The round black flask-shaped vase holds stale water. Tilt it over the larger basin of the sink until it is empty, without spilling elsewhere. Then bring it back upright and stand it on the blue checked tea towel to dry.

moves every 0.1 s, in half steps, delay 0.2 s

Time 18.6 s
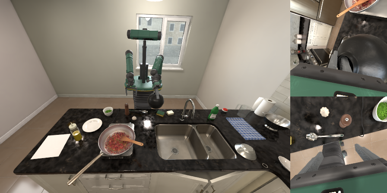C533 R468683543500600500400500501110e460568605 L541641461513571431486571569011e554573582

B502521500
B502517500
B501513500
B501509500
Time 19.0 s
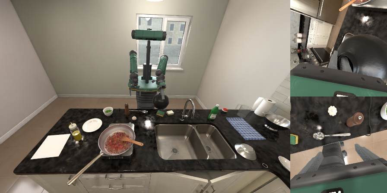C533 R479683542500600500400500501110e469568604 L551641460513571431486571569011e564573581

B501505500
hold
hold
hold
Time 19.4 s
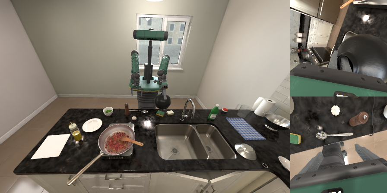C533 R482683542500600500400500501110e472568604 L554641460513571431486571569011e566573580

hold
hold
hold
L506504500502498504500
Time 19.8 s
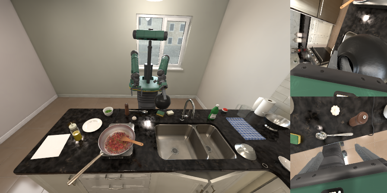C533 R481683542500600500400500501110e472568604 L554641460514571431486571569011e566573580

L512518493505494510500
L521538483507488516500
L529554474509482520500
L537566470511478523500
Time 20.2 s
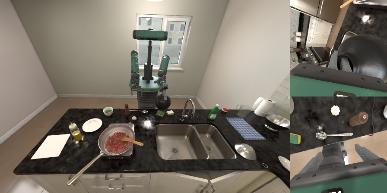C533 R481683542500600500400500501110e472568604 L555644458512572432481569570011e567575577

L536566468509476526500
L537562470507472526500
L533558474505472526500
L531554476505472526500
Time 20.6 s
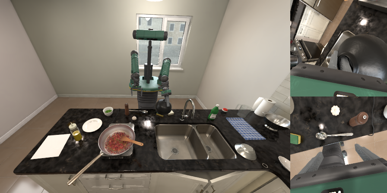C533 R481683541500600500400500501110e472568604 L563659450510578438458560568011e570582565

L529552478503472526500
L527548479501470524500
L525546479501470524500
L523542479499470526500
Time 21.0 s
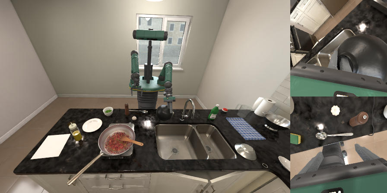C533 R481683542500600500400500501110e472568604 L570673444509581442435549558011e572589556

L523540481497470526500
L521536481495470524500
L519534483495472524500
L517534483493472526500
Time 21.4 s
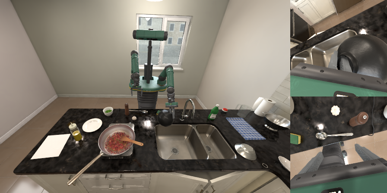C533 R481683542500600500400500501110e472568604 L575684438508581442417537541011e574597549

L519532483493470526500
L517528483489472527500
L513528485487472527500
L513526487487472527500
